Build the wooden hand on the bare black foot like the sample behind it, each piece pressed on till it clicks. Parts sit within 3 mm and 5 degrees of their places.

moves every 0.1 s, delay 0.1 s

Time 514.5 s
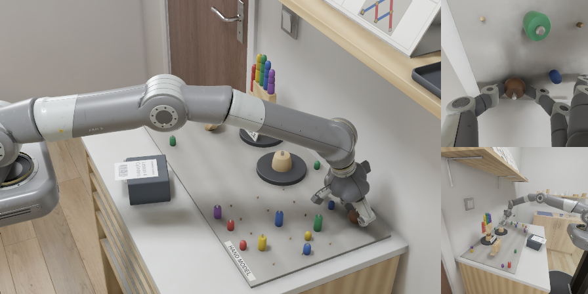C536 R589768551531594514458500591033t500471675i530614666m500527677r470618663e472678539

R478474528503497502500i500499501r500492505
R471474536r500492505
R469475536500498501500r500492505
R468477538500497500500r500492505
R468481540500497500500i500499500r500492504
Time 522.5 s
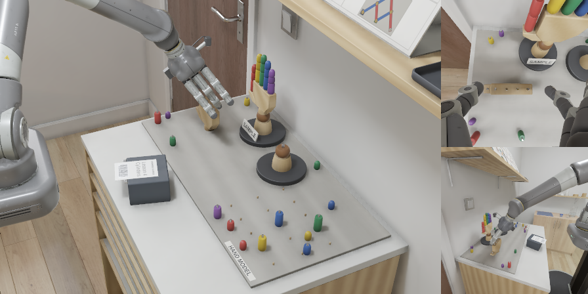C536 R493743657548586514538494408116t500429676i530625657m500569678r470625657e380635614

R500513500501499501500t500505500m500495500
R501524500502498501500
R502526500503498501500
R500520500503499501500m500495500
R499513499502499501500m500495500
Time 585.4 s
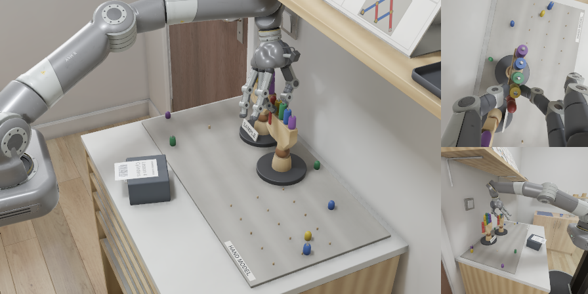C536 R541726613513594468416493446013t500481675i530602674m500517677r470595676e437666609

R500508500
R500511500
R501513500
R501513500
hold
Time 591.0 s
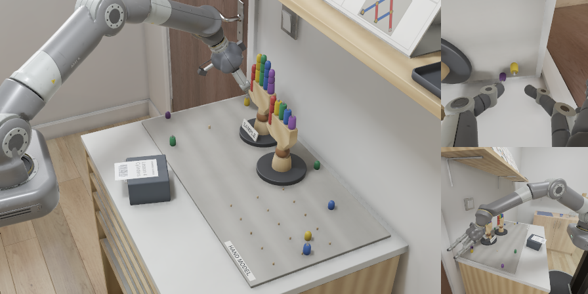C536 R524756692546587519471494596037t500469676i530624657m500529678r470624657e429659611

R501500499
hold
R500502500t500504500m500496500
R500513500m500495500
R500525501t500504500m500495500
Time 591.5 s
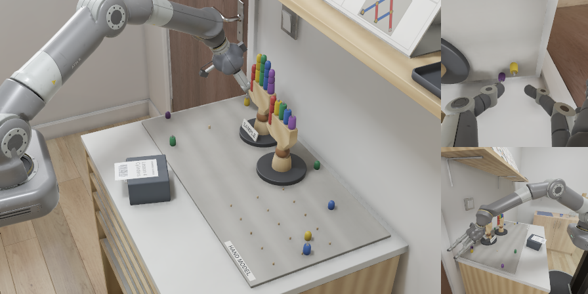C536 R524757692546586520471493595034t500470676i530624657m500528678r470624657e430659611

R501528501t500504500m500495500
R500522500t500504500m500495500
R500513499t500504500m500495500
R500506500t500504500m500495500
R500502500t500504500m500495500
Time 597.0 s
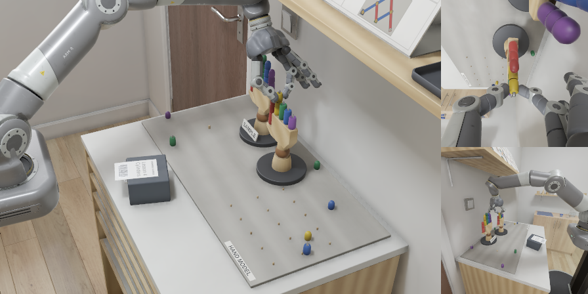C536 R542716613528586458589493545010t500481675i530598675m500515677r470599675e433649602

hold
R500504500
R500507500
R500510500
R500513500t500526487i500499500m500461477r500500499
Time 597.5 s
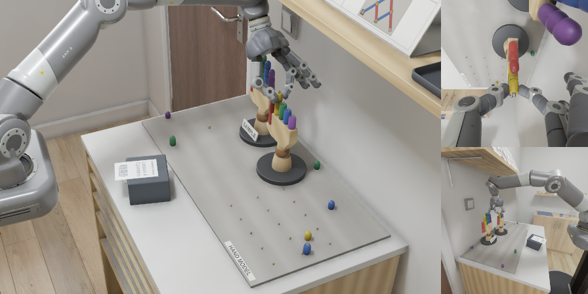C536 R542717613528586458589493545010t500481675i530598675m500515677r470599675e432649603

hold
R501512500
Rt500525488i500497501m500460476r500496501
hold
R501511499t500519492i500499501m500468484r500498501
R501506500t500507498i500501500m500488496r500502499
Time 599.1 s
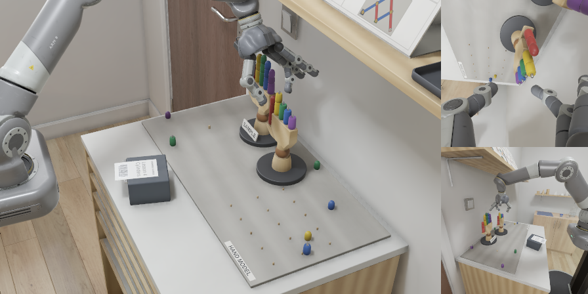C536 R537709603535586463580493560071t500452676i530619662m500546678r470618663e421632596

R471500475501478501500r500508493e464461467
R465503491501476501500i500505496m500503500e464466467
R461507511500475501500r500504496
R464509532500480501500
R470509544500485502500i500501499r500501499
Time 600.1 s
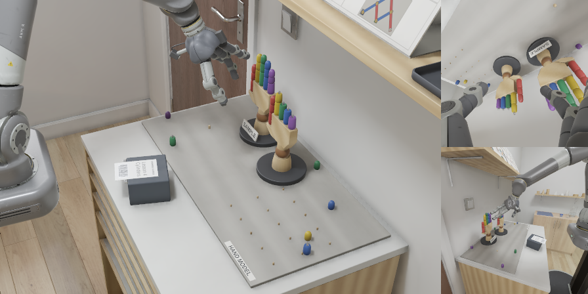C536 R506715624547588493526494596099t500438676i530625657m500560678r470623659e397613582

R482510553501492501500
R483510552501492501500e498513522
R484511553501491501500
R486513553501489501500
R488514553501489501500
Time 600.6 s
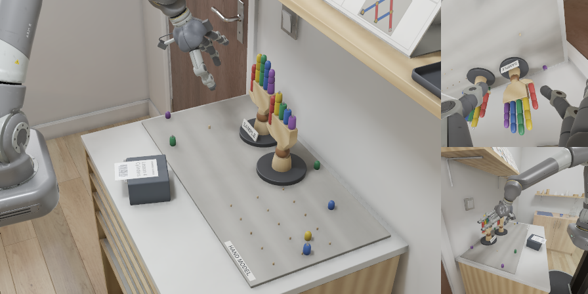C536 R496721654546589501511494599099t500438676i530625657m500560678r470625656e397619594

R492516552500488500500
R496518553500486500500
R506521549501483501500
R518525544501481501500
R533527533501481501500
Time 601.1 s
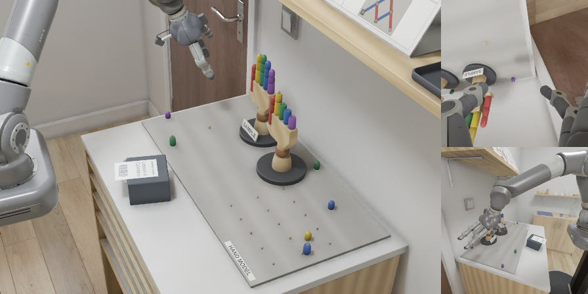C536 R493731683543590511486494599099t500438676i530625657m500560678r470625657e404632606

R543528522501481501500
R550527511502482501500
R553527503502483501500
R551527499501486500500
R546527496501488500500
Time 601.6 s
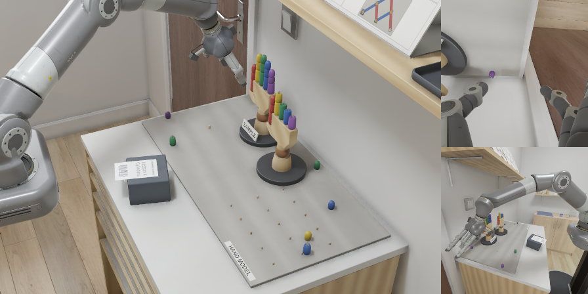C536 R515746695534591525453494588099t500438676i530625657m500560678r470625657e429652608

R532525496501492500500
R519521496501496499500
R508511498501498499500
hold
R501499499
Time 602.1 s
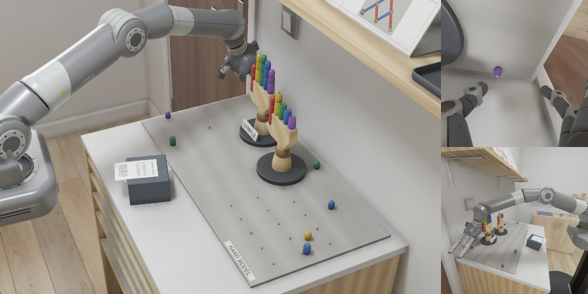C536 R529758694531591529442493581099t500438676i530625657m500560678r470625657e442669606

hold
R500502500
R501512500498501499500
R501523500497502498500
R500527501496502497500
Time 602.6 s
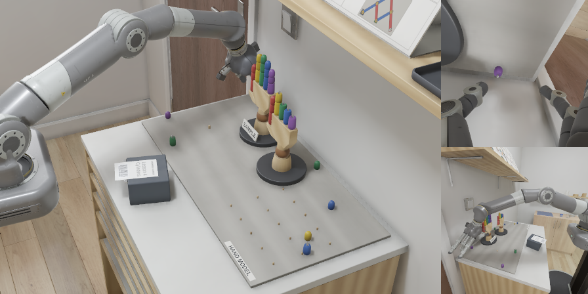C536 R530760694532591528442494582099t500438676i530625657m500560678r470625657e442670606

R500523501496502497500
R498513502
R497504504
R495499506
R495499507
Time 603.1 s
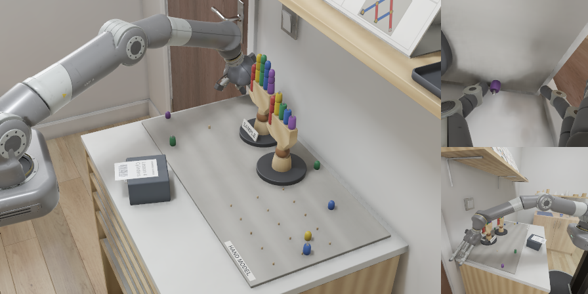C536 R530770695535591523445500583099t500438676i530625657m500560678r470625657e440677610

hold
hold
hold
hold
R497500503
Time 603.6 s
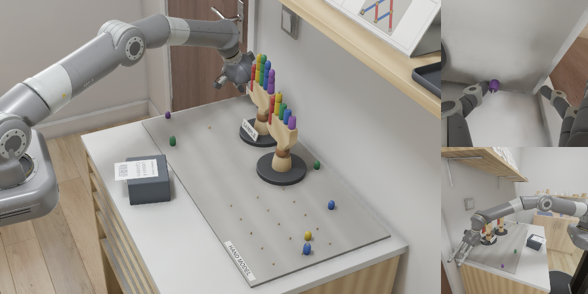C536 R528769697535591523445500583099t500438676i530625657m500560678r470625657e439678611

R495500506
R494500508
R493500510
R493500510
R494500508
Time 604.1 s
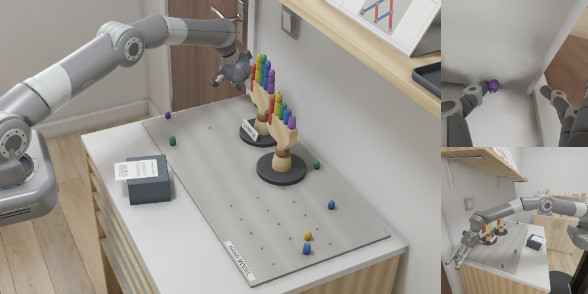C536 R526770700535591523445500583099t500438676i530625657m500560678r470625657e438680613

R497500505
R499500501
hold
hold
R501500498t500504500m500496500
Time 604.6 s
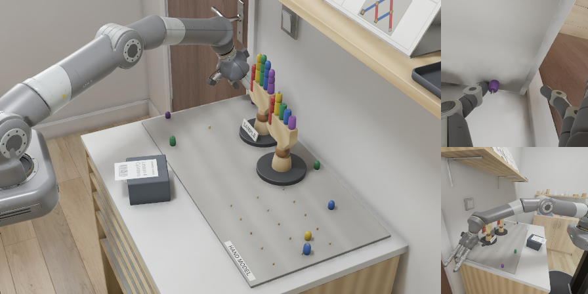C536 R524770702535591523445500583099t500438676i530625657m500560678r470625657e437682614

R503500496t500505500m500495500
R505500492
R506499490500499500500m500495500
R507498488t500502500m500495500
R508499488500499500500m500495500
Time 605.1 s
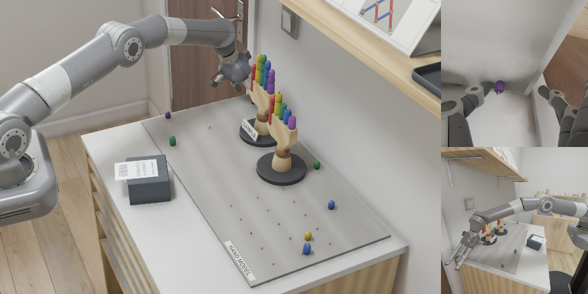C536 R526769699535591523444500583089t500442676i530625657m500554678r470625657e439678612

R506500490t500503500m500495500
R505499492500499500500t500504500m500495500
R504499494t500505500m500495500
R502500496t500505500m500495500
R501500498t500505500m500495500
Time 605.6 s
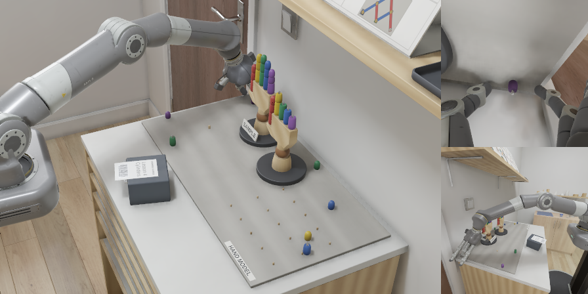C536 R529769694535591524443500582079t500446676i530625657m500548678r470625657e440676610

Rt500505500m500495500
Rt500505500m500495500
Rt500505500m500495500
Rt500505500m500495500
Rt500505500m500495500
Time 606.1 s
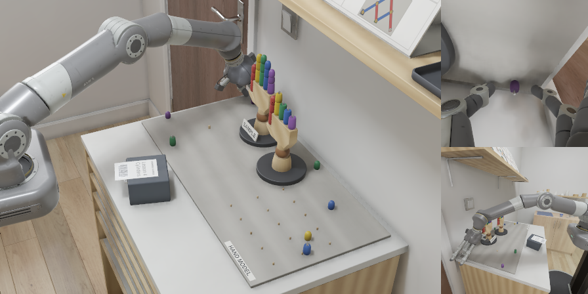C536 R529769694535591524443500582064t500453676i530625657m500540678r470625657e440676610

Rt500505500m500495500
Rt500505500m500495500
Rt500505500m500495500
Rt500505500m500495500
Rt500505500m500495500
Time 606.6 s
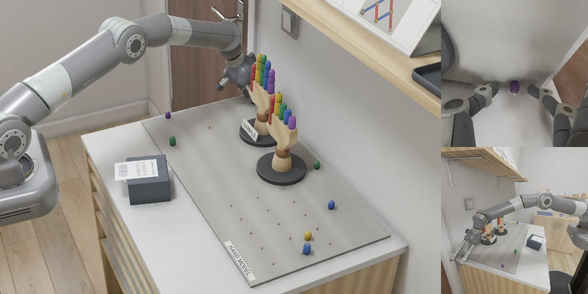C536 R529769694535591524443501582052t500458676i530625657m500534678r470625657e440676610

Rt500505500m500495500
Rt500505500m500495500
Rt500505500m500495500
Rt500505500m500495500
Rt500505500m500495500
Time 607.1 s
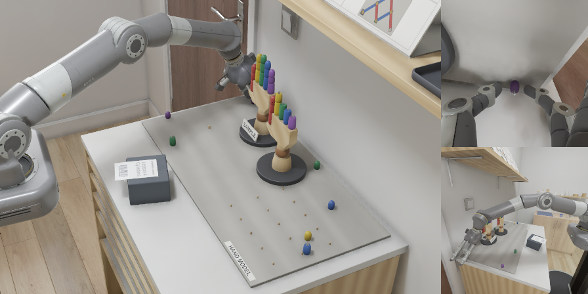C536 R529769694535591524443501582038t500465676i530625657m500527678r470625657e440676610

Rt500505500m500495500
Rt500505500m500495500
Rt500505500m500495500
Rt500505500m500495500
Rt500505500m500495500
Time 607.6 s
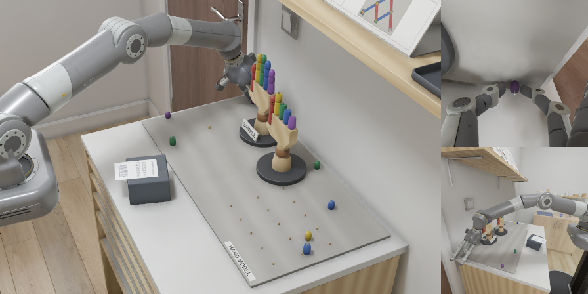C536 R529769694535591524443501582023t500473676i530625657m500519678r470625657e440676610

Rt500505500m500495500
Rt500505500m500494500
Rt500505500m500494500
Rt500509497i500497503m500484493r500497503
Rt500519492i500494505m500469483r500493506
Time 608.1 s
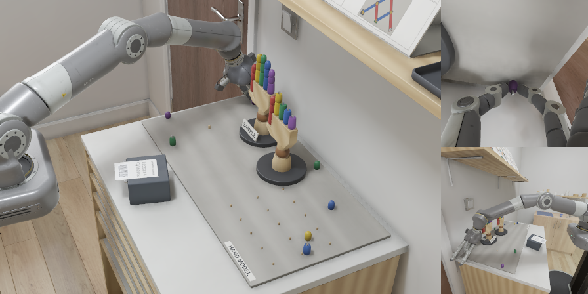C536 R529769694535591524443500582014t500477676i530625657m500514679r470625657e440675610

Rt500528486i500493506m500458473r500493506
Ri500492506m500460474r500493506
Rt500529486i500492506m500458474r500492506
Rt500528487i500492506r500492506
Ri500492505r500492506
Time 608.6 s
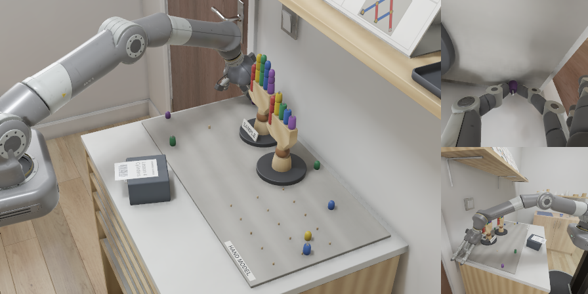C536 R529769694535591524443501582010t500479675i530615665m500513678r470616664e440676610

R500498500i500492505r500492505
R499489500502500501500i500492505
R496480499504500502500i500492505r500497502
R481481496503502502500i500492504r500496502
R464488495502504502500e478457499
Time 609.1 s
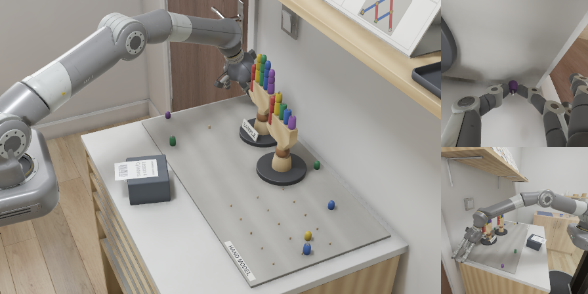C536 R528764694534590527443497582010t500479675i530602673m500513678r470606671e439666607

R455490495502505502500e472455500
R456488485502507501500i500496501r500497501e469454497
R459487472500509501500r500496502e465454494
R466486460499510501500
R477485451499511501500r500496502
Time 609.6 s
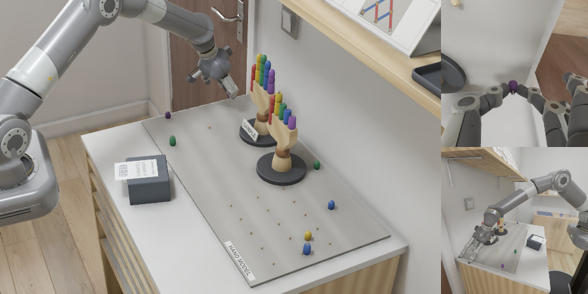C536 R505757685535590526454493589010t500479675i530595676m500513678r470599674e421641604

R488485444499511501500
R496485441499510500500
R501485441499509500500
R504484441499509501500
R508484440499509501500r500498500
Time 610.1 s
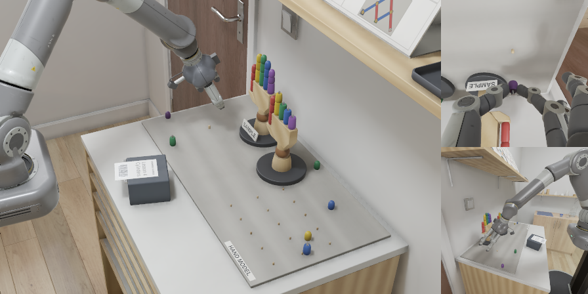C536 R500750657540590520470492595010t500479675i530594676m500513678r470597676e414626594

R509484442499509501500
R510483442499510501500
R510482442499510500500
R510481443499511500500
R510480444499512501500e489488481
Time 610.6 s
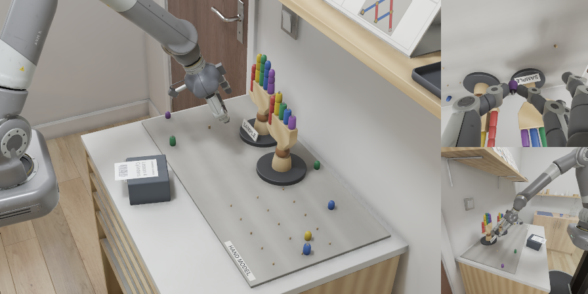C536 R505740625542590512488492599010t500479675i530594676m500513678r470594676e410615578

R510478445499513501500
R508476446499514500500
R509474446499516500500
R509472448499519500500
R513468453499523500500
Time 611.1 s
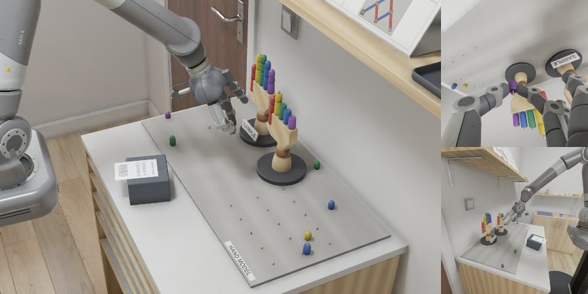C536 R509727594543590501513492599010t500479675i530594676m500513678r470594676e403608566

R518465460499527500500
R529470478499529501500
R543478500499529501500
R550488520499525500500
R549498531499519500500
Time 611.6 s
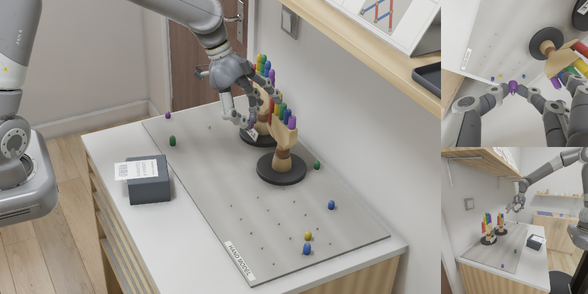C536 R525711578536591479563493577010t500479675i530594676m500513678r470594676e412615576

R545503534499515499500e545541533
R542507533499512499500
R534510528500508499500
R522512520500504499500
R512508511500502499500
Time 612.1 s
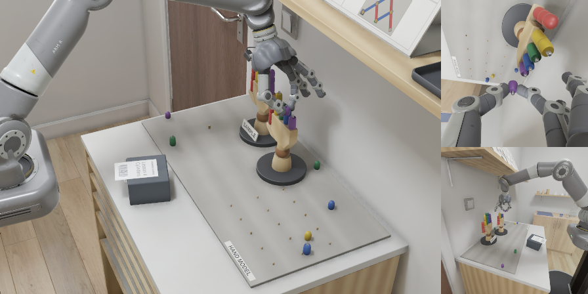C536 R546713594530591470579494560010t500479675i530594676m500513678r470594676e431634588

R505503504
hold
hold
R499500500
R500500501
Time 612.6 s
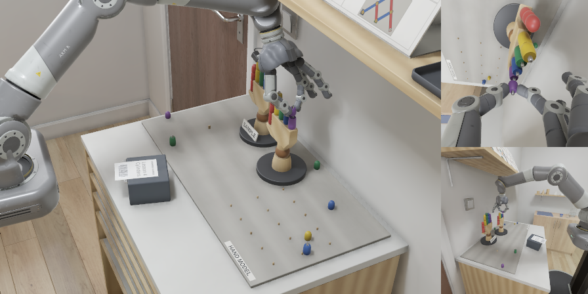C536 R549715596530590469581493559010t500479675i530594676m500513678r470594676e434638590

R501499501501500500500
R501500501
R501503500
R500505500
R500506500
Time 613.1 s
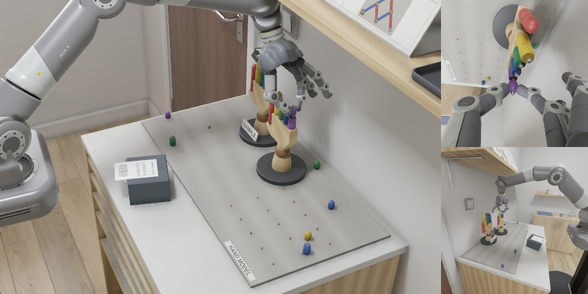C536 R549716597530591470580493559010t500479675i530594676m500513678r470594676e434638590

R500504500
R500502500
hold
hold
R500504500
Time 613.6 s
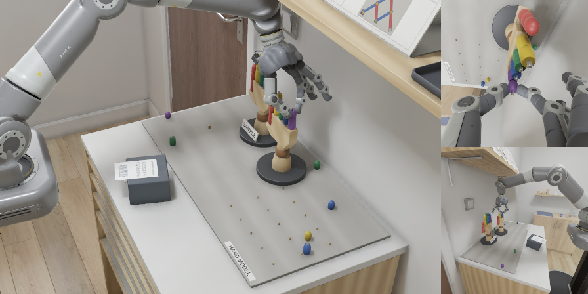C536 R549718597530591470580493559010t500479675i530594676m500513678r470594676e435639590

R500507500
R499510500
R500513500
hold
hold
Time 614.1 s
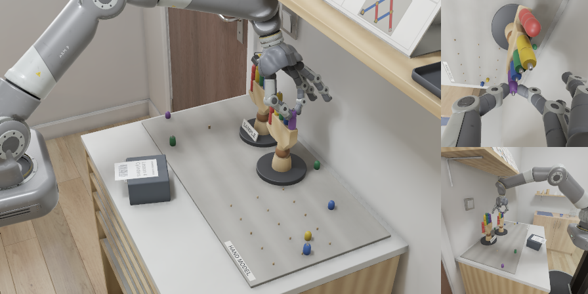C536 R549718597531590470580492559010t500480675i530594676m500513678r470594676e435639591

R500506500t500521491m500467482
R500501500t500507497m500488495
R500500499t500499500m500501500
R499499499t500498500m500501500
R496490500t500497500m500502500
R490482500500499500500t500496500m500502499
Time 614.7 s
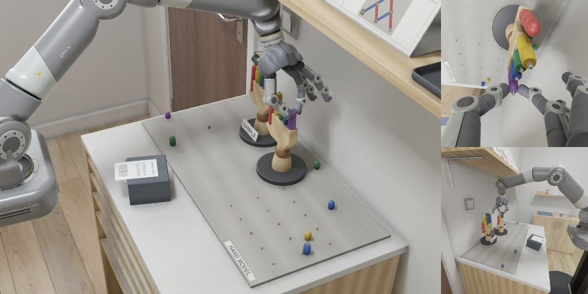C536 R549718597530591470580493559015t500478675i530594676m500516679r470594676e435639590

R471484501501497501500t500488501i500514493m500515499r500514493
R453491502502496502500t500491501i500520489m500514500r500520489
R445496503503495502500t500494501m500510500r500517490
R443500504503495503500i500517488r500515490
R443502505504495504500r500511492
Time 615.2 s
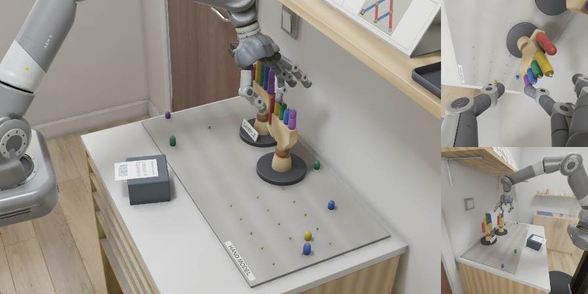C536 R531712598530592475577492564037t500469676i530611667m500529678r470611667e419624586

R444503506504496505500i500509493r500509493
R444504507504497505500i500505496r500506495
R446506510505498506500
R447508515507500507500
R452512520509503509500i500501499e486492489
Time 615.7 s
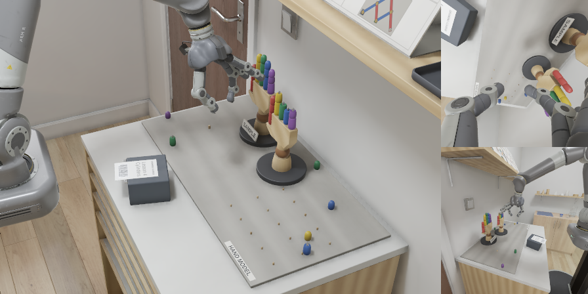C536 R500714602525596485572492569037t500468676i530624658m500529678r470624658e400610573

R463519529512507512500
R474527536515511514500
R481534537518512514500
R483538534520511514500
R481540529520509513500
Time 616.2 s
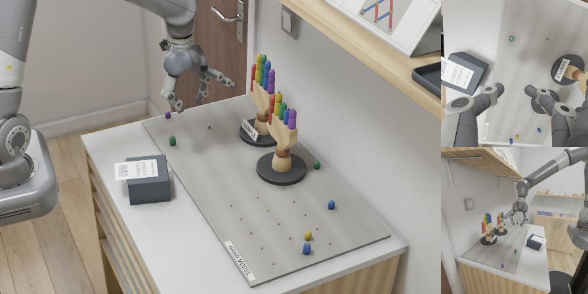C536 R480727618505600507582492556037t500468676i530624657m500529678r470624657e400609573

R479542526520507512500
R479543522520506510500
R483542518519506509500
R490535512514505507500e528515503
R496526506509504504500e521513505
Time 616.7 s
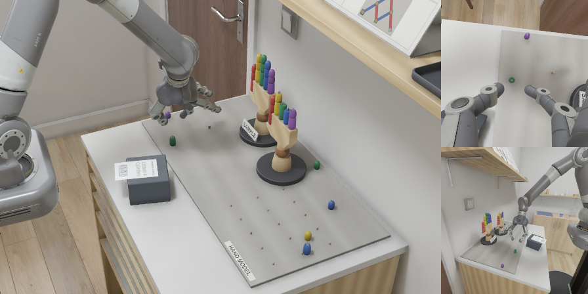C536 R468749633487590541590493542038t500468676i530624657m500529678r470624657e415616575

R499514503e512507502
hold
R501501500
hold
hold
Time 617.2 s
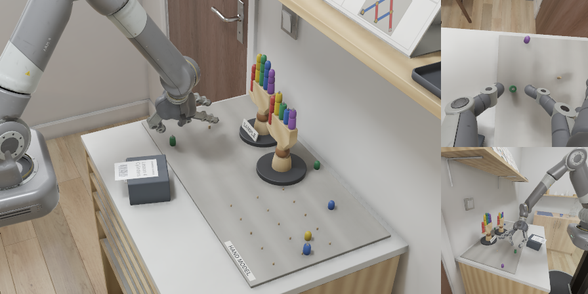C536 R467756635486586548592493539038t500468676i530624657m500529678r470624657e420619576

hold
R500513501t500505500m500495500
R500526502
R500528501t500505500m500495500
R500522500t500505500m500495500
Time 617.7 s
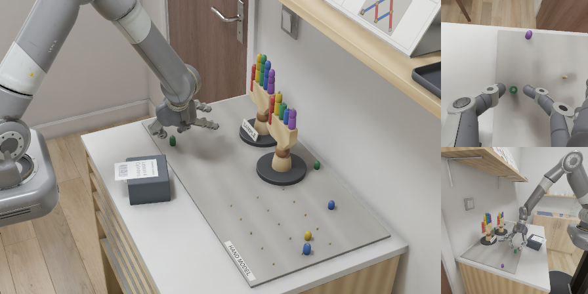C536 R467765635486586548592494539029t500473676i530624657m500525678r470624657e426624579

R500513500t500505500m500495500
R500506500t500505500m500495500
R500502500t500505500m500495500
Rt500505500m500495500
Rt500505500m500495500
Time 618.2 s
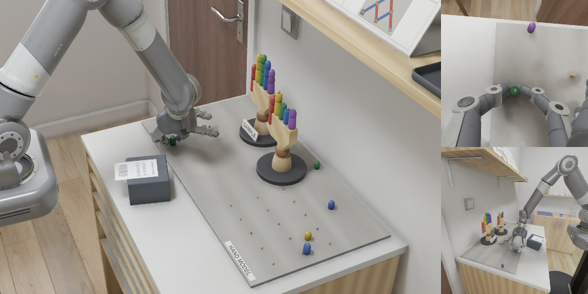C536 R467769635486586548592493539017t500478676i530624657m500519678r470624657e428626580

Rt500504498i500500501m500493497
Rt500515493i500495504m500477489r500495504
Rt500524488i500493506m500463479r500493506
R500498500t500528486i500490509m500460476r500493506
R500488499i500493505m500460477r500492506
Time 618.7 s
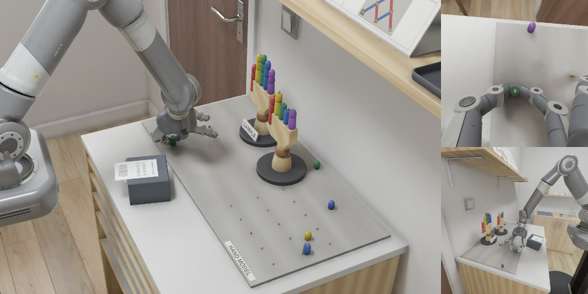C536 R467769635486586548592493539011t500481675i530615665m500516677r470619662e428626580

R503476496i500495504r500492506
R513467485500501500500i500494504r500492506
R524464474i500493505r500492505
R528464467500501500500i500495503r500492505
R528465464r500493504
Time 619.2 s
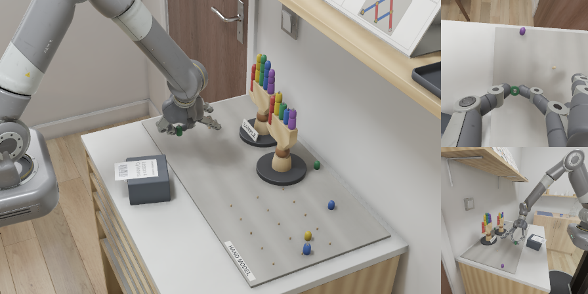C536 R475752625487586549593493537011t500482675i530607671m500516677r470607670e422618571

R526465465i500501499r500492504
R526465465500500501500e496493485
R526462467i500506496r500494503e496493487
R526460470500501501500r500495502e496494487
R528459474500502500500
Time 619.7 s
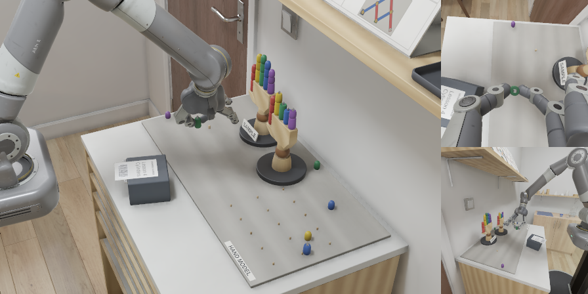C536 R490731607487586549593493536011t500482675i530603673m500516677r470597675e419613562

R531460478500502500500
R536463483500502500500
R541467487500502501500
R547474494500502501500
R552482501500502500500
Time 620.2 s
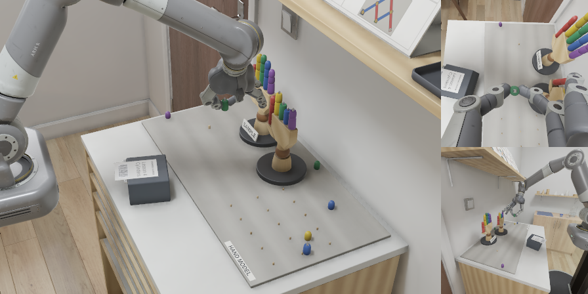C536 R508713598489586549594494533011t500482675i530603674m500516677r470595676e423615559

R555490507
R555496511501501500500
R552502512
R547506513501501499500
R535509511
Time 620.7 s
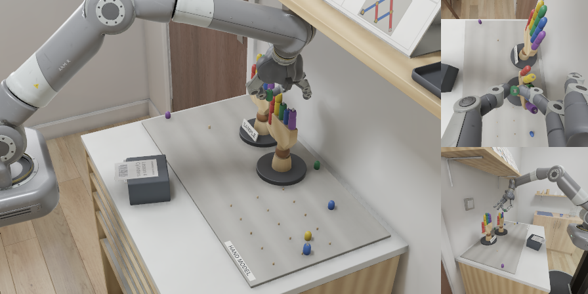C536 R537709602489586549595495531011t500482675i530603674m500516677r470595676e444632561

R521511508
R509508504
R503503502
hold
hold
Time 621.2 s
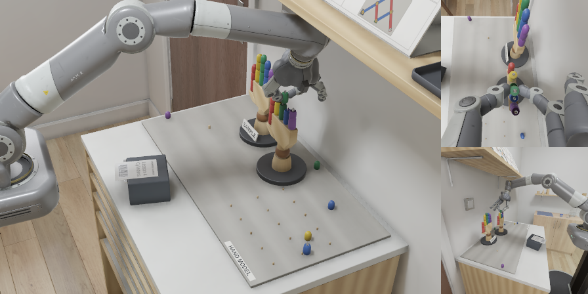C536 R545712605490586550595494530011t500482675i530603674m500516677r470595676e454643562

R499501503
R498502506
R499503505
R500505502
R500506500
